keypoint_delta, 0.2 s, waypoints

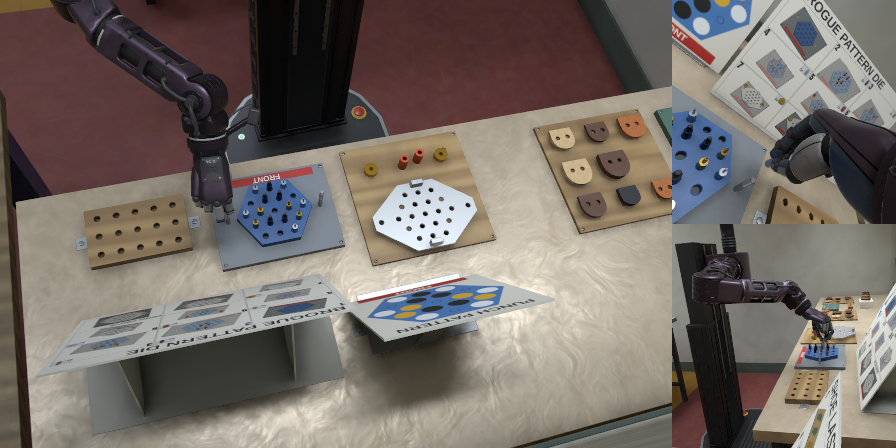R -103 998 484, 1 100 -9, 15 -9 -98, 0, tips 13 32 103, 20 42 105, 5 48 105, -9 35 47, -18 34 43. Base. Camera 1908, 8 90 42, 100 -9 0

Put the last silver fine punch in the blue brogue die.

R547505494499501499502501500t501509497i499497499m500493497r500500500l500500500 B500500500
